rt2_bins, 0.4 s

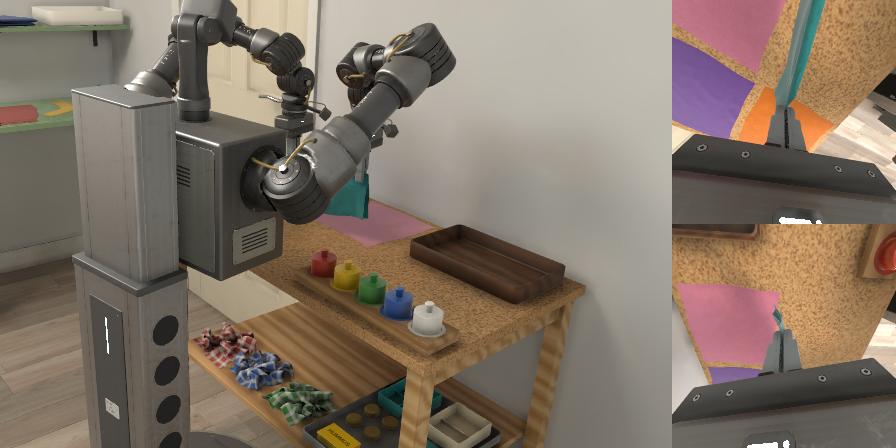R 484 -107 181, -1 0 -100, -99 -11 1, 2. L 462 98 180, 0 0 -100, -99 -11 0, 2. Base. Camera -838 -1049 687, 74 56 -36, 62 -78 6

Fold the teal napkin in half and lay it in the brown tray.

0 140 128 130 129 128 134 247 135 128 130 127 129 133 245 128 128 128
